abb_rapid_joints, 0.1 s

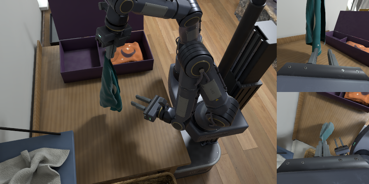R joints -60 46 -58 37 16 106 82, 491 11 446, 20 -1 -98, -88 -44 -18, 2. L joints -41 42 -48 149 137 87 -172, 397 50 174, 71 -68 -16, -69 -72 0, 30. Torso joints 461. Base. Camera 530 591 1040, -14 -55 -82, -98 21 3
T_ROB_R: MoveAbsJ [-60.1,46.2,-57.9,37.0,15.9,105.9,82.0], vmax, fine, tool0;
T_ROB_R: g_MoveTo 1.8;
T_ROB_L: MoveAbsJ [-40.7,42.3,-47.9,148.7,136.9,87.1,-172.4], vmax, fine, tool0;
T_ROB_L: g_MoveTo 30.3;
Set_torso [461.3];
Set_base [0.0,0.0,0.0];

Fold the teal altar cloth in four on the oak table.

T_ROB_R: MoveAbsJ [-60.4,46.4,-58.8,37.2,16.6,105.9,86.8], vmax, fine, tool0;
T_ROB_R: g_MoveTo 0.0;
T_ROB_L: MoveAbsJ [-40.8,48.4,-46.6,147.9,139.8,94.4,-172.5], vmax, fine, tool0;
T_ROB_L: g_MoveTo 27.3;
